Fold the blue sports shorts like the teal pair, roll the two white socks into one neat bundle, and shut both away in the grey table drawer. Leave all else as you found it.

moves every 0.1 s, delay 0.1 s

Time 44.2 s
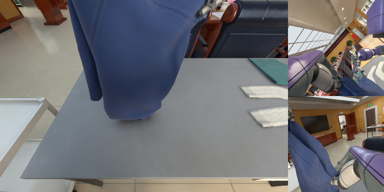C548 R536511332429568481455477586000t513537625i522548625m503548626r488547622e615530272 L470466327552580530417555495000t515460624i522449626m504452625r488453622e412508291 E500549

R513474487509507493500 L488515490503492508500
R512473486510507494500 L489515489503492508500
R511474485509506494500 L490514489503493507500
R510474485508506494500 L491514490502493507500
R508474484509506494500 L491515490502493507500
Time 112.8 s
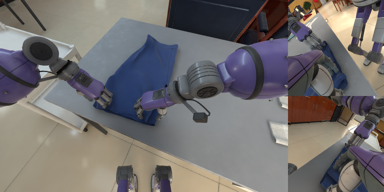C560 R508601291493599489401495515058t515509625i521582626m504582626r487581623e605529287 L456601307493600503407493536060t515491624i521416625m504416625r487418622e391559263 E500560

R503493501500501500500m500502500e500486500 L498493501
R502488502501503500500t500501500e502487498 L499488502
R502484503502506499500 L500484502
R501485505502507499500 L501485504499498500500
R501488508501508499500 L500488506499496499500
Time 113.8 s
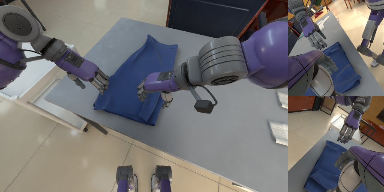C560 R511585301496600496411499546061t515509624i521585625m504584625r487585622e607520284 L456585315497600501402497520060t515491624i521416625m504416625r487415622e391555268 E500560

R503486519503516497500 L501486516500490498500
R503489520502515497500 L502489517500490498500
R503492521502513498500 L503492518500489498500
R504494525501511499500 L505494519500487499500
R505496528500510499500e496494504 L506495521500485500500
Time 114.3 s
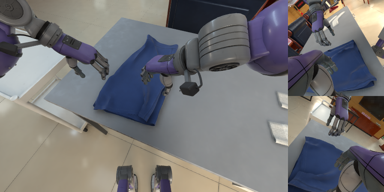C560 R513579315500600499428500569061t515509624i521585625m504584625r487585622e605518286 L458579326500600500400500496060t515491624i521416625m504416625r487415622e393553272 E500560

R505496529500508500500e496495504 L507496522500484500500
R505496530501508500500e496496503 L507497522501484500500
R506496530501508500500 L507497522501484500500
R506497530500508500500 L507497523500484500500
R505498531500508500500 L508497524500485500500
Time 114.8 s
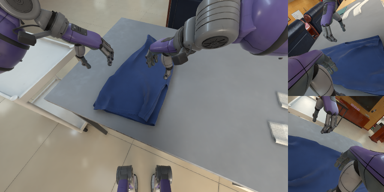C560 R516578330500600500438500579061t515509624i521585625m504584625r487585622e602516289 L461578337500600499405500469060t515491624i521416625m504416625r487415622e397554277 E500560

R506497532501508500500 L508497525501484500500
R506497532500508500500 L508497526501484500500
R505497532500508500500 L509497525500484500500
R506498533501508500500e490498508 L509498526500484500500
R506498534501508500500e488498509 L510498527501484500500
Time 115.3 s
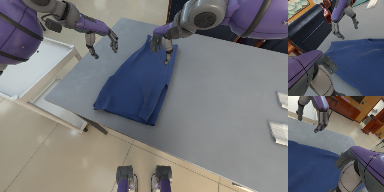C560 R519576348500600500451500587061t515509624i521585625m504584625r487585622e598515292 L466576351500600499419500441060t515491624i521416625m504416625r487415622e404554285 E500560

R506498534501508500500e488499509 L510498527501485500500
R506499534500508500500 L510499528500485500500
R507499535500508500500 L511499528500484501500
R507499536501509500500 L512499529501484501500
R507499537501509500500 L512499530501484500500
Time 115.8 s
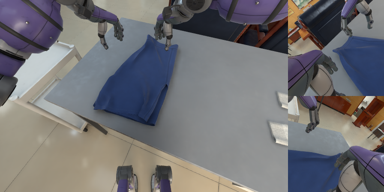C560 R523576367500600500465500594061t515509624i521585625m504584625r487585622e590516298 L472575367500600499440499420060t515491624i521416625m504416625r487415622e415552293 E500560

R506499536500508500500 L512500529501484500500
R505500528501506499500 L509500523501488500500
R503500520501504499500 L507500517501492500500
R501500510501502500500 L503500508
L501500502500499500500
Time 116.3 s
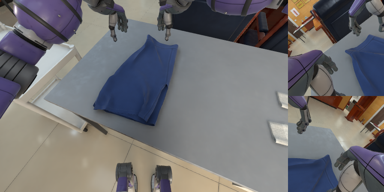C560 R525575380500600500475500597061t515509624i521585625m504584625r487585622e582518302 L477575378500600500457500410060t515491624i521416625m504416625r487415622e424550299 E500560

hold
hold
hold
B501503496
B504508490
B507514482
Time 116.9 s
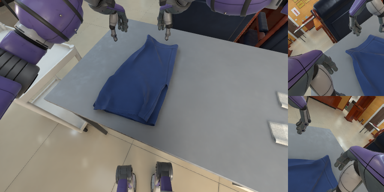C560 R525575380500600500475500597061t515509624i521585625m504584625r487585622e582518302 L477575378500600500457500410060t515491624i521416625m504416625r487415622e424550300 E500560

R499500501 B509520475
B512525469
B514529464
B515531460
B516533458
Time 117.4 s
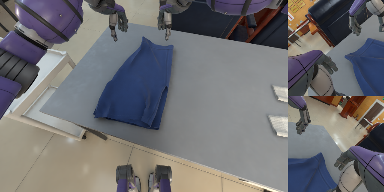C560 R525575380500600500475500597061t515509624i521585625m504584625r487585622e582518301 L477575378500600500457500410060t515491624i521416625m504416625r487415622e424550301 E500560

B517534457
B518534456
B517534457
B515531460
B514528464
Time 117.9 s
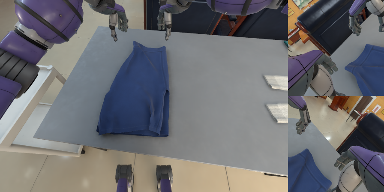C560 R525575380500600500475500597061t515509624i521585625m504584625r487585622e582518301 L477575378500600499457500410060t515491624i521416625m504416625r487415622e424550301 E500560

B512524469
B510520475
B507515481
B504510488
hold
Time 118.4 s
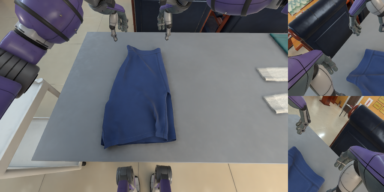C560 R525575380500600500475500597061t515509624i521585625m504584625r487585622e583518301 L477575378500600499457500410060t515491624i521416625m504416625r487415622e424550299 E500560

hold
hold
hold
hold
R498502502 L503502502500499500500
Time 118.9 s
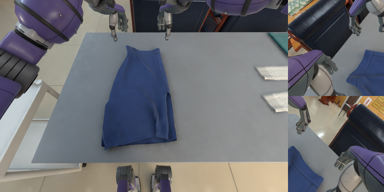C560 R525575380500600500475500597061t515509624i521585625m504584625r487585622e583518302 L477575378500600500457500410060t515491624i521416625m504416625r487415622e424550299 E500560

R496505504499501500500 L508504504499497500500
R493510507498502500500 L513508506498495501500
R491513509498503499500 L516511508498494501500
R491514510497503499500 L517514509498494501500
R491514510497503499500 L516515508498493501500
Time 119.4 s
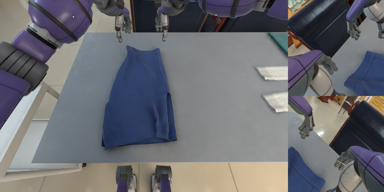C560 R522580384501600497478503598061t515509624i521585625m504584625r487585622e575521305 L483579381499600497464497407060t515491624i521416625m504416625r487415622e433551302 E500560

R492516508498503499500 L514516507498492501500
R493518506498503500500 L511518506498492501500
R496521505498503500500 L508520504498493501500
R499521503498502499500 L503522502498495501500
R499523500 L501523500
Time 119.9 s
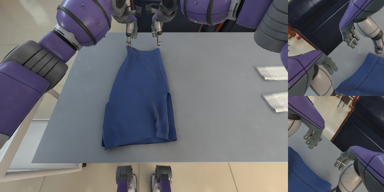C560 R519590387501600492483508598061t515509624i521585625m504584625r487585622e566527307 L489589384498600492477492403060t515491624i521416625m504416625r487415622e441553304 E500560

R500523500 L500523499
R500523500 L500523500
R500521500 L500522500
R500518500 L500518500
R500512500 L500512500
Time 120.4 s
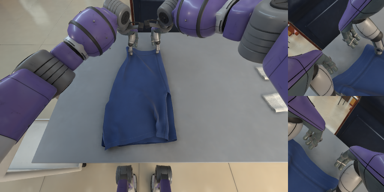C560 R519602387502600491484509598061t515509624i521585625m504584625r487585622e564533307 L489602384498600491478491403060t515491624i521416625m504416625r487415622e443557302 E500560

R500506500 L500506500
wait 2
Rm500501500
Rt500501500 Lt500500501
Rt500502500i500497500m500499500r500498500 Lt500497501i500502500m500502500r500502500
R500501499t500505500i500494500m500495500r500495500 L500501499t500494500i500505500m500505500r500505500
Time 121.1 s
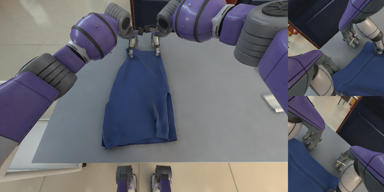C560 R519604387502600492484509598060t515509624i521584625m504584625r487584622e563534308 L489604384498600492478491403060t515491625i521416625m504416625r487415622e443558302 E500560

R501501498t500505500 L500501498t500496500
R501501497t500505500i500495500m500495500r500495500 L499501498t500496500i500505500m500505500r500505500
R500501498500499500500t500505500i500495500m500495500r500495500 L499501498t500496500i500505500m500505500r500505500
R501501498m500495500r500495500 L499501497500501500500t500496500i500505500m500505500r500505500
R501501497t500504500i500496500m500495500r500495500 L499501497t500496500i500505500m500505500r500505500
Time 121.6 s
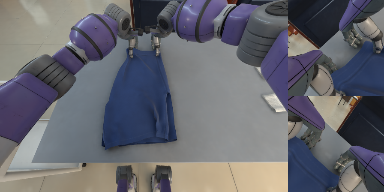C560 R519604386502600492483509598045t515515624i521576625m504575625r487576622e565534307 L488604382498600492477492403044t515484625i521424625m504425625r487424622e441559301 E500560

Rt500504500i500496500m500495500r500495500 L499501498t500496500i500505500m500505500r500505500
R500501498t500504500i500496500m500495500r500495500 L499501498t500496500i500505500m500505500r500505500
R500501497t500505500i500496500m500495500r500495500 L500501497t500495500i500505500m500505500r500505500
R500501497500499500500t500505500m500495500r500495500 L500501497t500495500i500505500m500505500r500505500
R501502498t500505500i500497500m500495500r500495500 L499501498500501500500t500495500i500505500m500505500r500505500
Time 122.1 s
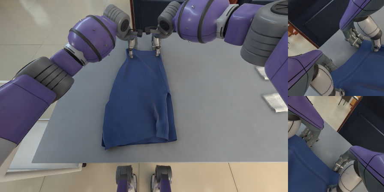C560 R519604384502600491482509598034t515521624i521570625m504568625r487569622e567533307 L488604381498600492477491403032t515479625i521431625m504432625r487431622e440560300 E500560

R501502498t500505500i500497500m500495500r500495500 L499502498t500495500i500505500m500505500r500505500
R501502498t500505500i500497500m500495500r500495500 L499502498t500494500i500505500m500505500r500505500
R501502498t500505500i500497500m500495500r500495500 L499502498t500494500i500505500m500505500r500505500
R501502497500499500500t500506500i500497501m500495500r500495500 L499502498t500494500i500506500m500505500r500505500
R501503497t500506500i500496501m500495500r500494500 L499502497500501500500t500493500i500506500m500505500r500506500
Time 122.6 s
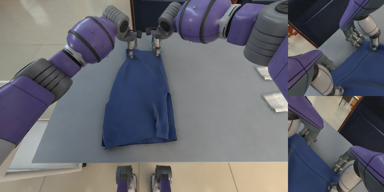C560 R519604383502600491481509598022t515527625i521566626m504560626r487560622e568533307 L488604380498600492476492403019t515473625i521438626m504440626r487440622e439560300 E500560

R501503498t500506500i500495500m500495500r500494500 L499502497t500492499i500507499m500506499r500506500
R501503498t500506500i500493500m500494500r500494500 L499503498t500492499i500508499m500506499r500506500
R501504498t500507499i500493499m500494499r500494500 L499503498t500492499i500508499m500506499r500506500e496499500
R501504497500499500500t500508499i500493499m500494499r500494499 L499503497t500497499i500507499m500506499r500506500
R502504497t500503499i500493499m500494499r500493499 L499504497i500508499m500506499r500506500
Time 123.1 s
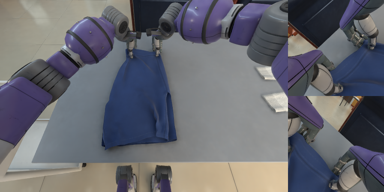C560 R519604382502600491481509598010t515531625i521558625m504554626r487552622e570532307 L488604378498600492476492403010t515469625i521443626m504445626r487448622e437560300 E500560

R502504498i500495500m500494499 L499504497i500503499m500506499
Ri500495500m500493499 L498503498499501500500m500506500
R501504499i500495500 Lm500506499
Ri500494499 Lt500491498i499507498m501503498
Ri500494499m500497499 Lt502474491i498517494m501507495
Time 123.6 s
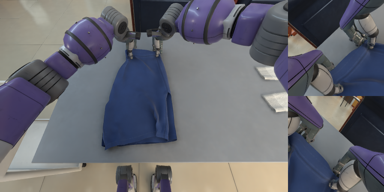C560 R519604381502600492480509598006t516530625i521551626m504550627r487547621e570532306 L487604378498600491475491404007t516469625i521446626m504448626r487452622e436561299 E500560

Rt501516496i499492497m500494497 Lt504459480i498525488m501512492
Rt503533487i498483492m501489494 Lt505456476i498526486m501515492
Rt506546475i497476486m502484490 Li498526486
Rt506544475i497475486 Lt505457476i498527486
Lt505457475i497528485m501516491
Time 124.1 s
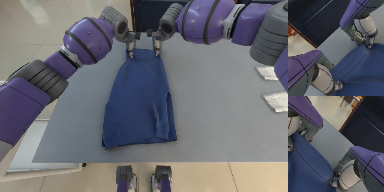C560 R519604381502600492480509598000t515537623i521550625m504547625r487547621e570532306 L487604378498600491475491404001t517464624i522448626m505448626r487453622e436561299 E500560

Rt506541476i497473485m502486492 L500504500i496529485
Rt506541476
Lm501517491
Rt506542476i496472485 Lt505456474i496529484
R502501499 L500502500
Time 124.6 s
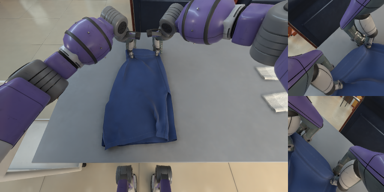C560 R519604381502600492480509598000t515537623i521550626m504547625r487547621e571532306 L487604378498600492475491404001t517465624i522449626m504449626r487453622e436561299 E500560

R502497499501500500500i496472484 L499497499501500500500t505455474i496529484
R501490497502500500500t506543475 L499489496502500500500
R501481495503499500500 L499482494503500500500m501517491
R501476493504499501500 L499477493504501499500
R501475491504499501500 L500476492504501499500
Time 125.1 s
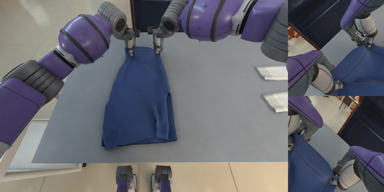C560 R520597379501600496479504598000t516538624i522550626m503548626r487547621e576528305 L487597375499600496474496404000t517465624i522449626m504450627r487453622e432560298 E500560

R500476490504499501500 L500477490503501499500
R500477489504499501500 L499477488504501499500
R500479486504499501500e515484493 L499478486505501498500
R500480484505499501500 L500480485505501498500
R501481483505499501500 L499481484505501499500t505455474
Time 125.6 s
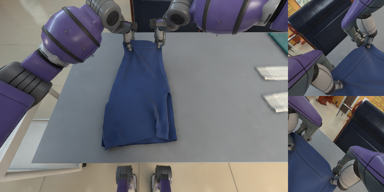C560 R520584372499600505477495597000t516538624i522551626m503548626r487547621e585520301 L487584369502600505472505404000t517465624i522448626m505450627r487453622e425560296 E500560

R501482482505499502500 L500482482505501499500
R501483480505499502500 L500483481505501498500e485498493
R501484479505499501500 L499484480505501498500m501517490
R500485479505499501500 L499485479505501498500
R500488478505499501500 L500487478504500499500i496530483
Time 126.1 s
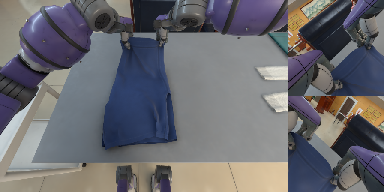C560 R520575362496599515476484596000t516538624i522551626m503548626r487547621e593517296 L487575359505599515471516406000t517464624i522448626m504450627r487453622e418560291 E500560

R500490480504500501500 L500489481504500499500
R501492485503500501500 L500493486503501499500i496531483
R500496491 L500496491
R500499496
Lt505455474
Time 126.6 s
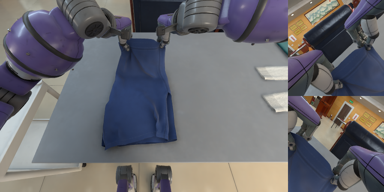C560 R520572355495598520476479595000t516539624i522551626m503548626r487547621e597516293 L487572352506598520470521407000t517464624i522448626m504451626r487453622e415560289 E500560

hold
hold
hold
B496499500
B487499500
B473498500
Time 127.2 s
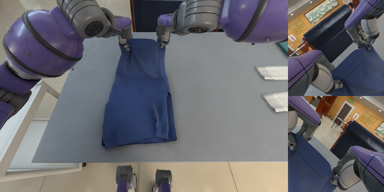C560 R520572355495598520476480595000t516539624i522551626m503548626r487547621e597516293 L487572352506598519470520407000t517464624i522448626m504451627r487453622e415560290 E500560

B459498500
B448497500
B443497500
B440497500
B442497499
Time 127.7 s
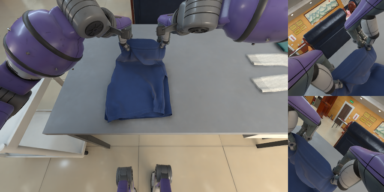C560 R520572355495598520476479595000t516539624i522551626m503548626r487547621e597516293 L487572352506598520470521407000t517464624i522448626m504451627r487453622e415560289 E500560

L499500500 B447497499
B456497500
B468498500
B482499500
hold
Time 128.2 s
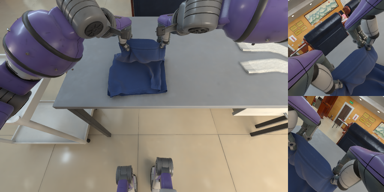C560 R520571355495598520476479595000t516539624i522551626m503548626r487547621e597516293 L487571352506598520470521407000t517464624i522448626m504451627r487453622e415561290 E500560

hold
hold
hold
R500499499
hold
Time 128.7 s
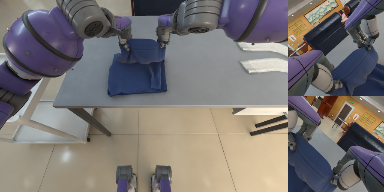C560 R520572355495598520476479595000t516539624i522551626m503548626r487547621e597516293 L487572352506598520470521407000t517464624i522448626m504451627r487453622e415560289 E500560

hold
hold
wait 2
R500503499 L500503499501500500500
R500507498501500500500 L500507498
R501511497502499501500 L500511497502500499500
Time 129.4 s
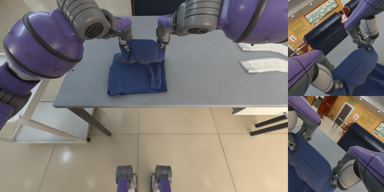C560 R520573354495598521476479595000t516539624i522551626m503548626r487547621e597517293 L487573352506598520470521407000t517463624i522448626m504451627r487453622e414561288 E500560

R501514497502499501500 L500514497503500499500
R501516496502499500500 L500516497504500499500
R500516496503500501500 L499516496504500499500
R501516496503500501500 L500516496503500499500
R501515496502499500500 L500515496503500499500
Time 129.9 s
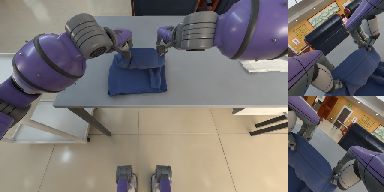C560 R520581353493597525475474593000t516539624i522551626m503548626r487547621e599524292 L487581350508596527471528409000t517463624i522447626m504451627r487453622e412567283 E500560

R501512497501499500500 L500512497503500499500
R500508498 L500508498
R500505498501500501500 L500504499
hold
R500500500500500500500
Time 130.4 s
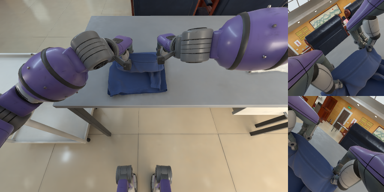C560 R520585352492596527475472593000t516539624i522551626m503548626r487547621e600527292 L487585349509595529471531409000t517463624i522447626m504451627r487453622e411569280 E500560

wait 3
L500500500
L500500501
hold
hold
L499500500
